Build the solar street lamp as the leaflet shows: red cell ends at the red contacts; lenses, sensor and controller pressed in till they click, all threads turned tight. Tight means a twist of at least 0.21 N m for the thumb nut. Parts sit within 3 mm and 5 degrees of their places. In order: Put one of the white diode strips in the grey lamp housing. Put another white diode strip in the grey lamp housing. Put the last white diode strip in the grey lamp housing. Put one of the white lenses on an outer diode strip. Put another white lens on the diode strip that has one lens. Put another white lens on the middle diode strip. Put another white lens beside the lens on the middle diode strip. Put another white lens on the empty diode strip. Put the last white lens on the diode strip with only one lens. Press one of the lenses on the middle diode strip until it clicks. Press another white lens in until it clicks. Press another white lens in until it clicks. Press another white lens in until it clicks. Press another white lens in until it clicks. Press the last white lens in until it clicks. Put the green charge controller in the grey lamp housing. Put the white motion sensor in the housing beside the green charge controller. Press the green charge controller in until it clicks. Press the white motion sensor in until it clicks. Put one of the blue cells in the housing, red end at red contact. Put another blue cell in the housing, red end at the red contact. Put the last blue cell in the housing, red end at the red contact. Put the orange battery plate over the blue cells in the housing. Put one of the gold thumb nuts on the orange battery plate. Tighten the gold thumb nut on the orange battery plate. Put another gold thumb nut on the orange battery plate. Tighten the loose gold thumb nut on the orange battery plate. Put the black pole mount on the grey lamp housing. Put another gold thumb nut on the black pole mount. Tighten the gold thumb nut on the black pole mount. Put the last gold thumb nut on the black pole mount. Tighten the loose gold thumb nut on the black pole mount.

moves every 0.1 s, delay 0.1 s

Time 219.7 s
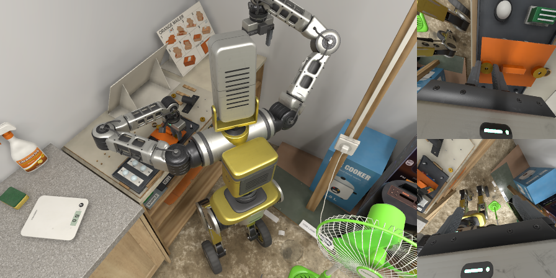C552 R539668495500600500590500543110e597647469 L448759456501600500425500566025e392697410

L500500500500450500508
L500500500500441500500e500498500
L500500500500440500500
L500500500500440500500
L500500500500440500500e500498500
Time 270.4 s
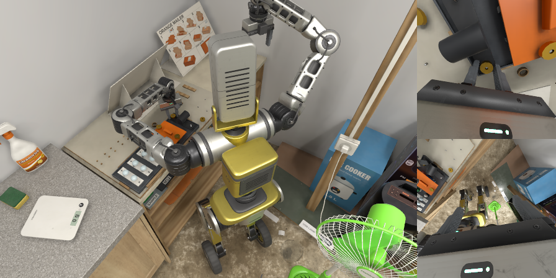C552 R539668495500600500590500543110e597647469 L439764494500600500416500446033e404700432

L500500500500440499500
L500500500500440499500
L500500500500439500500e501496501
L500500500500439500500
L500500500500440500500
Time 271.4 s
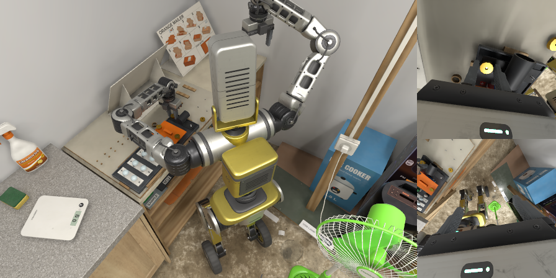C552 R539668495500600500590500543110e597647469 L439764494500600500598500479033e404699432

L500500500500440500500
L500500500500439499500
L500500500500439499500
L500500500500440500500
L500500500500440500500e501497501
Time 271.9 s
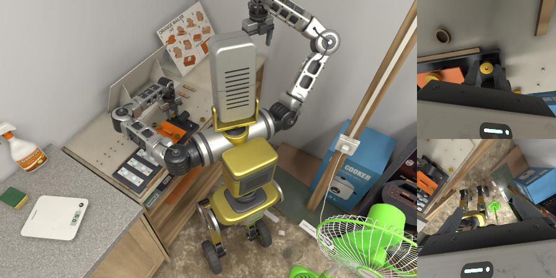C552 R539668495500600500590500543110e597647469 L439764494501600500569499572033e404699432

L500500500500440500500
L500500500500440500500
L500500500500444500500
L500500500500465500500
L500500500500487500500
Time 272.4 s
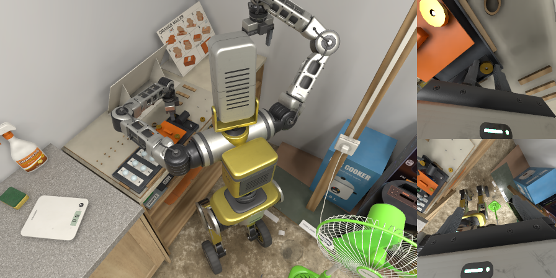C552 R539668495500600500590500543110e597647468 L439764494500600501472499596033e404698432

hold
hold
L500500500500524500467
L500500500500549500500e500499500
L500500500500558500500
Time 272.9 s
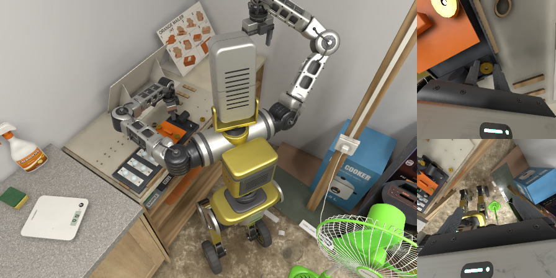C552 R539668495500600500590500543110e597647468 L439764494500600501491499600025e404698432

L500500500500558500500
L500500500500558500500
L500500500500559501500
L500500500500559501500
L500500500500559501500
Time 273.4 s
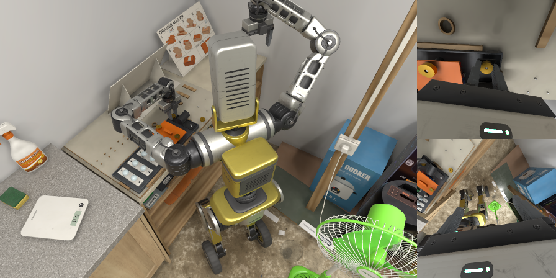C552 R539668495500600500590500543110e597647469 L439764494500600501584499554025e404699432

L500500500500558501500
L500499500500558501500
L500499500500559501500e501498501
L500499500500559500500
L500499500501559500500
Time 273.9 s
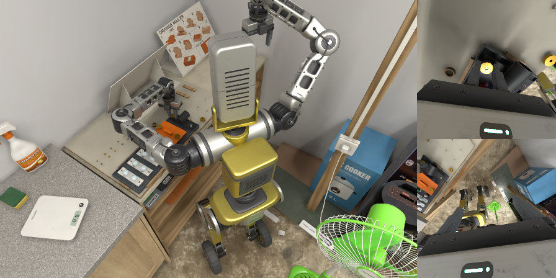C552 R539668495500600500590500543110e597647469 L439764494500600500581500441025e404699432

L500499500501555500500
L500499500500534500500
L500499500500513500500
hold
hold
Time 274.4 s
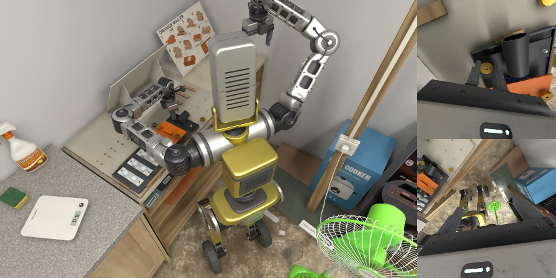C552 R539668495500600500590500543110e597647468 L439764494501600500542500409025e404700432

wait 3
L501498500
hold
hold
L501498500501526501500
L501498500501547501500
L501498500500536500500
hold
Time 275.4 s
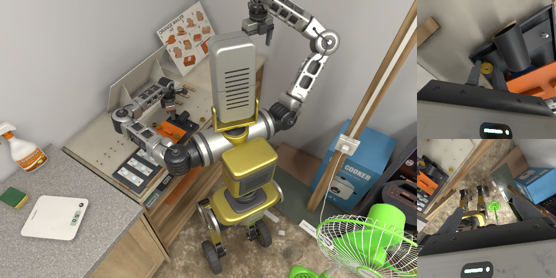C552 R539668495500600500590500543110e597647469 L439764494500600501504501400026e404700432

hold
L500498500500503500500
hold
hold
L500498500500502500514
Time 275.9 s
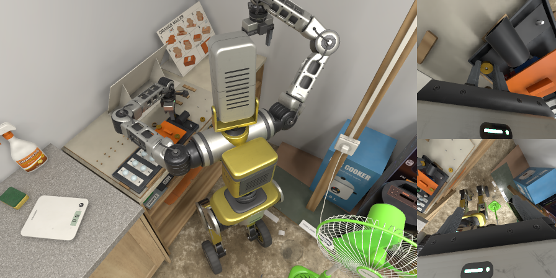C552 R539668495500600500590500543110e597647468 L439764494500600500499500400026e404700432

hold
L500500499
hold
hold
hold
L500498500
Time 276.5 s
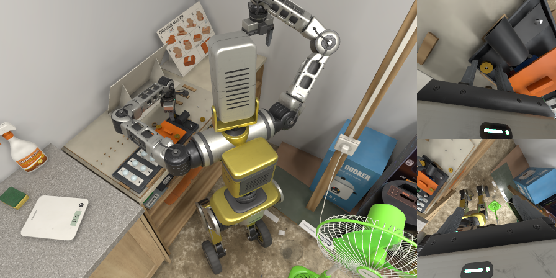C552 R539668495500600500590500543110e597647469 L439763494500600500497500400040e404700432

L500490500
L502480500500498500500
L512471499500491500500e505482504
L524468499500482500500
L539476498500471500500
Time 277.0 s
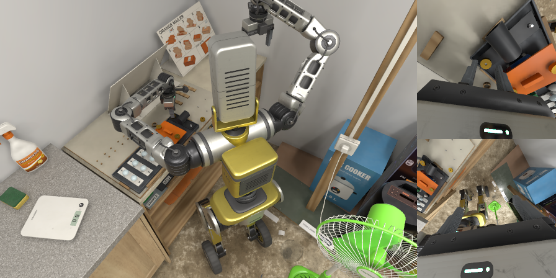C552 R539668495500600500590500543110e597647469 L442754494500600500506500400040e406694433

L550488497500462500500
L555500496500458500500
L554508497500458500500
L546519497500463500500
L536526498500471499500
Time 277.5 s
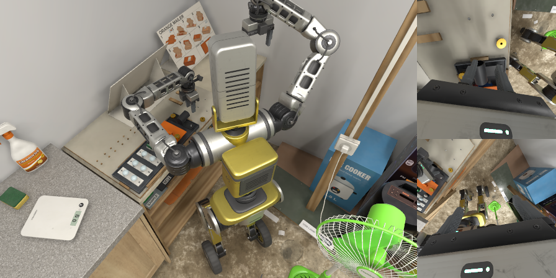C552 R539668495500600500590500543110e597647469 L469751494500600500569500428040e419692444

L520525499500483499500
L507518500
L501510500
L500506500
hold
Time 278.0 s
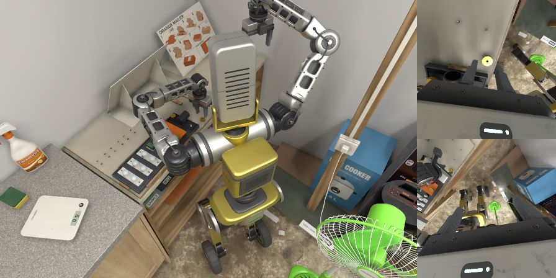C552 R539668495500600500590500543110e597647469 L477761494500600500583500444040e422697447

L499501501
hold
L500501500
hold
hold
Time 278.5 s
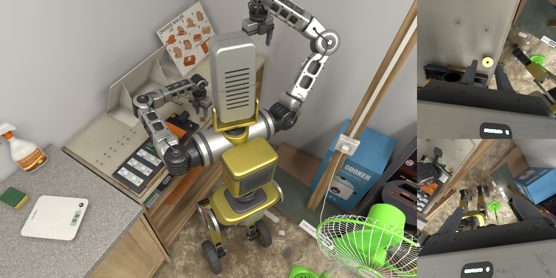C552 R539668495500600500590500543110e597647469 L477762494500600500583500444040e422697447

hold
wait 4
L501510499
L501518498
L501521498
L501518499
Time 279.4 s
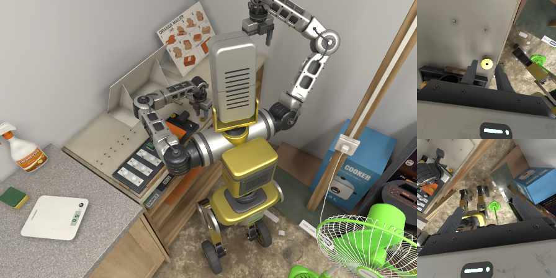C552 R539668495500600500590500543110e597647469 L477767493500600500583500444040e423700448

L500511499
hold
hold
L500500500500500500460
hold
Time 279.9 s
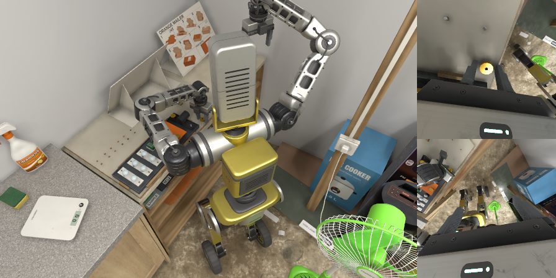C552 R539668495500600500590500543110e597647469 L477771493500600500583500444028e423701448

hold
hold
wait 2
L499489500500499500500
L498477498500495500500
L491466492500482500500e489477492
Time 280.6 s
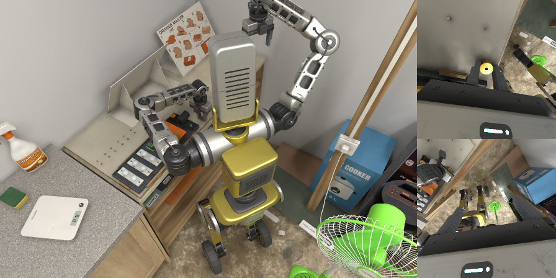C552 R539668495500600500590500543110e597647469 L477766493500600500584500446027e422699447

L483464484500468500500
L479471480500459500500
L478483478500455500500
L478494479499456500500
L480501481499460500500
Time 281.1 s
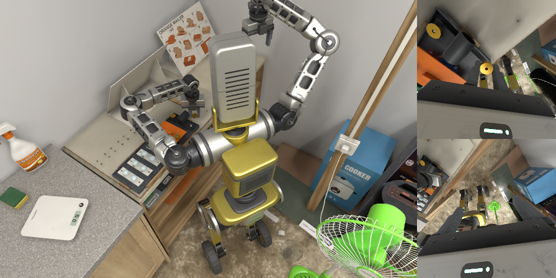C552 R539668495500600500590500543110e596648468 L465754481500600501597500523027e411690437

L486507487500472500500
L492510493500484500500
L497510497499493500500
L499507500500498500500
hold
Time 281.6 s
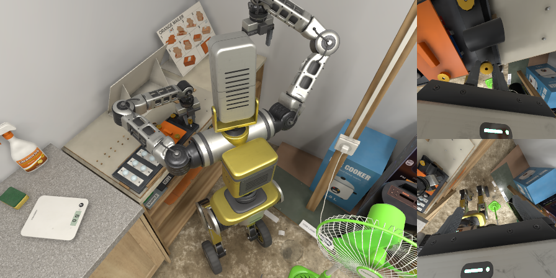C552 R539668495500600500590500543110e596648468 L462758478500600501590500544027e407691434

L500501500
hold
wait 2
L501502500
L501504499499500500500
L501507499
